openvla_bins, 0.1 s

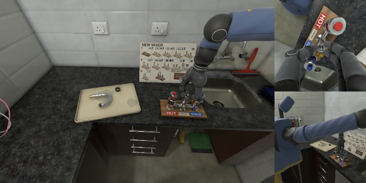R 289 23 671, 0 72 70, -40 -64 66, 15, tips 0 -20 176, 15 18 178, -15 18 178. Base. Head -6 44. Camera 618, 0 -72 -70

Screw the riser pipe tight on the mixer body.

128 128 128 128 149 148 1 128 128 128 128 128 128 128 128 128 128 128 128 128 128
